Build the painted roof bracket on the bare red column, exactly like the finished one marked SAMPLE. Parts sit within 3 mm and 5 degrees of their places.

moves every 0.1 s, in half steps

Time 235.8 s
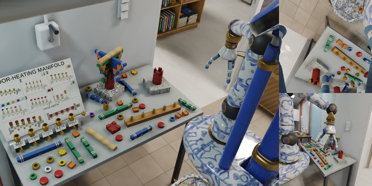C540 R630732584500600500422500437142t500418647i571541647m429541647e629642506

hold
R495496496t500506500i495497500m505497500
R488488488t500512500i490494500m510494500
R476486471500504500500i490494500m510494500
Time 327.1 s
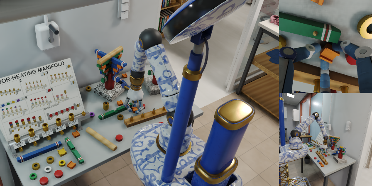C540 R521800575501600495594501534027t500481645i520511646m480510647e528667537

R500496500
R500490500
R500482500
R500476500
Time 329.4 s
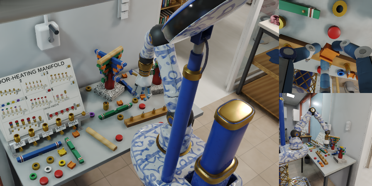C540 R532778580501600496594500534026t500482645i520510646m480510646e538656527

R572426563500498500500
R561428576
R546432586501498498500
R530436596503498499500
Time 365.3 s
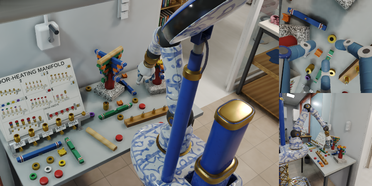C540 R529763595485594531545535418041t500472647i525514647m475515646e543649516

R416574467508490506500
R413574478508490506500
R415574488506490505500
R427566496505494504500
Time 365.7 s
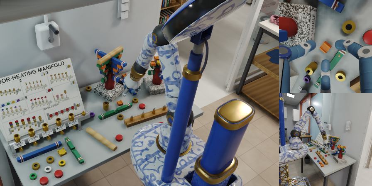C540 R509781588480591535551540424041t500471647i525514647m475515646e540655527

R441554503502496505500e518542575
R461536508e511532552
R478522509e507522532
R490510506501500503500e507510519
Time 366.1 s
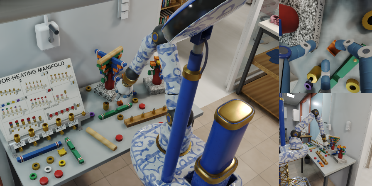C540 R500790589478591535551542425041t500471647i525514647m475515646e541662538

Re506504510
hold
hold
R503514499500498500500
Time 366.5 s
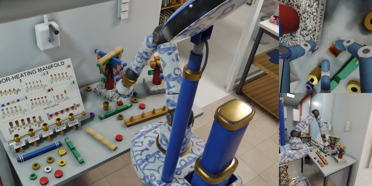C540 R500791590477591536551542425041t500471647i525514647m475515646e542662539

R503526499
R502530501501498503500
R500530500
R500526500
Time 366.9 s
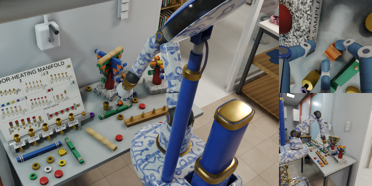C540 R500796589476590536552543426041t500471647i525514647m475515646e546667546

R500518500t500503500i497498500m502499500
R500512500t500509500i495497500m507496500
Rt500505500i495497500m509494500
Rt500505500i495497500m504498500
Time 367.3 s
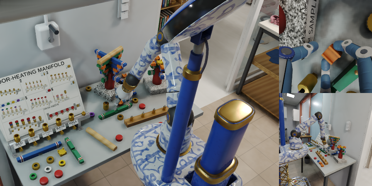C540 R500799589476590536552543426031t500478647i522512647m479512647e547669549

Rt500501500i498499499m501500500
Rt500504499i494498498m504499498
Rm504498498
Rt500504499i494498498m505497498
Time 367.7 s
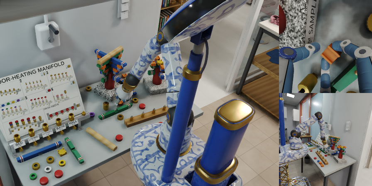C540 R500799589476590536552543426028t500481646i520511647m479511647e547669549

Ri494498498m505498498
R500496500
R500490500
R501482498
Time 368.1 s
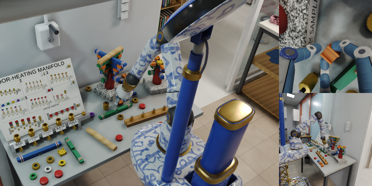C540 R500798589476590536552543426025t500483646i520510647m479510646e547668548

R501476498
R500474500
R500476500
R500484500
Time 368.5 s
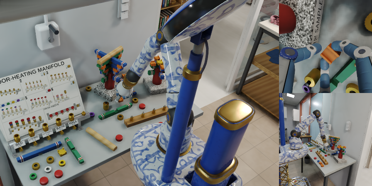C540 R500793589476590536551543426025t500483646i520510647m479510646e546664543

hold
hold
hold
R508488497
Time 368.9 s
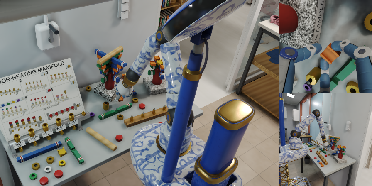C540 R500791589476590536552543426025t500483646i520510647m479510646e545663542

R519470493498498499500
R543454485500490500500
R568444479500482500500
R591438477500472500500
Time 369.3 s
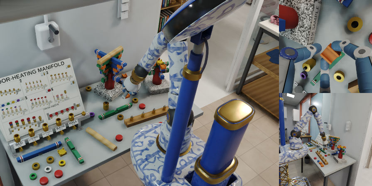C540 R511781586473590534558543431025t500483646i520510647m479510646e553656533

R600436477499462497500
R607438484499456497500
R609438494498450499500
R609438508498446499500
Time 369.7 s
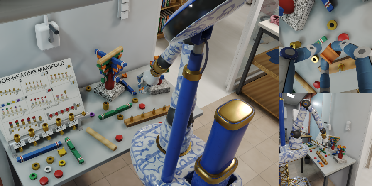C540 R533767583464590523578543454025t500483646i520509647m479510646e568648519

R606436519498444499500
R598436540498442499500
R592438559498442499500
R580444578496442498500e550534563
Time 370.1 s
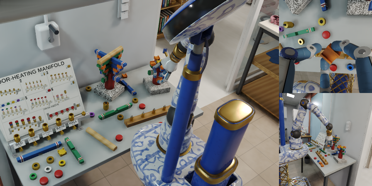C540 R550755589459591509589542484025t500483646i520509647m479510646e574648519

R568448594496444498500
R551458611498448499500
R535468618500450500500
R521482623500454500500
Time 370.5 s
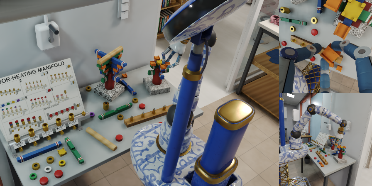C540 R563744613460591489588541522025t500483646i520509647m479510646e583661539

R513496621502462501500
R506516605503470499500
R502532580503478499500
R499536548
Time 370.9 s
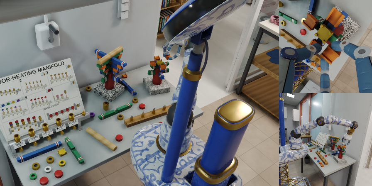C540 R564748633464591481582541540025t500483646i520509647m479510646e581686561

R499532521500496500500
R499518506
hold
hold
R500502500
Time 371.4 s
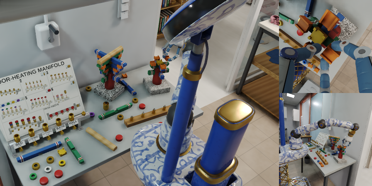C540 R564751634464591481582541541025t500483646i520509647m479510646e580692565

hold
R498506499500502500500
R499510497499504497500
R500512496499504497500
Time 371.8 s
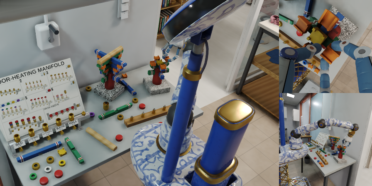C540 R563752634465592481583540539025t500483646i520509647m479510646e580692564

R499510497
R498508499500502500500
R498510499
R500510500
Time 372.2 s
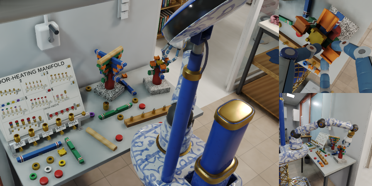C540 R563754633464592481583540538025t500483646i520509647m479510646e581691564

R502510501
R500510500
R500508500
hold
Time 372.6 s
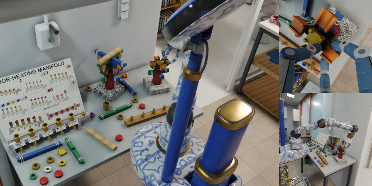C540 R563755633464592481583540538025t500483646i520509647m479510646e581691564

hold
hold
R498500499t500498500i496500499m504500499
R496500498t500494500i499502499m501501499
Rt500491501i503504500m497503500
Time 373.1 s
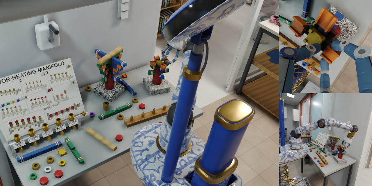C540 R563755633464592481583540538027t500481646i520510647m479510646e581691564

Rt500491501i504504500m497504500
R500500500i504504500m497504501
Ri502502500m498502500
hold
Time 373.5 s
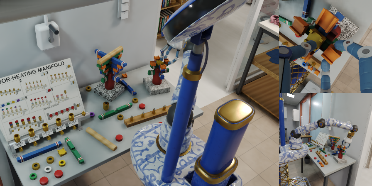C540 R563755633464592481583540538040t500472647i524514647m476514647e581691564

hold
R500488500
R499474497
R488466483
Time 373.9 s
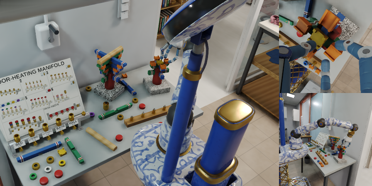C540 R562752633464592481583540538040t500472647i524514647m476514646e580690564

R476466466
R457474442501498498500
R440490421502498496500e492406434
R430504405503498495500e486408427
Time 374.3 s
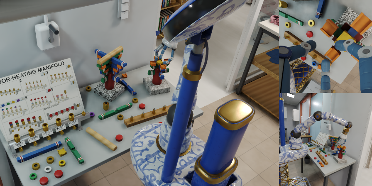C540 R552748620466592482584538539040t500472647i524514647m476514646e579674553

R428510399501498494500e477418427
R425514396502496492500e469430430
R425518398503496493500
R426522399503496493500
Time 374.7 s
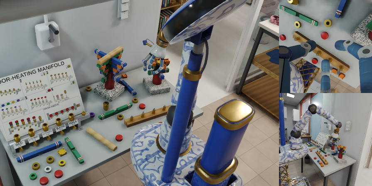C540 R537751598471594484585533542040t500472647i524514647m476514646e573658538

R426522399503496493500
R425524398503496493500
R427524397504494491500
R429526398504494491500
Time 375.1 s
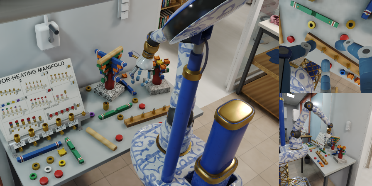C540 R521756577478597487585526546040t500472647i524514647m476514646e565650525

R428528399504496491500
R427528401504496491500
R427528401504494491500
R428530399504494491500
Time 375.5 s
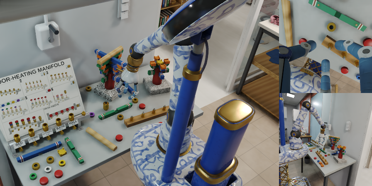C540 R505762556485598490585518550040t500472647i524514647m476514646e557647517

R428530399506496492500e469500485
R430532400505496494500
R429532402505496494500
R427532401505496494500
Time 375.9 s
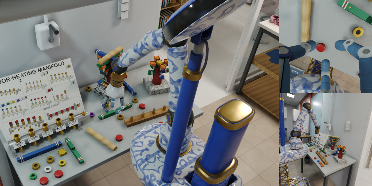C540 R490768535491599494584511553040t500472647i524514647m476514646e549648515

R427534401505496494500
R427536401503496493500
R429538402503496493500
R429540402504496495500
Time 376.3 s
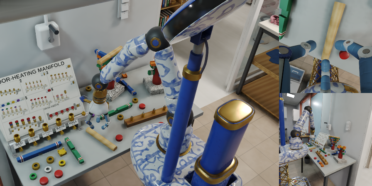C540 R474776514497600497583504556040t500472647i524514647m476514646e533652514

R429540402504496497500
R434542406504498497500
R438544415504498497500
R455540436e441532456
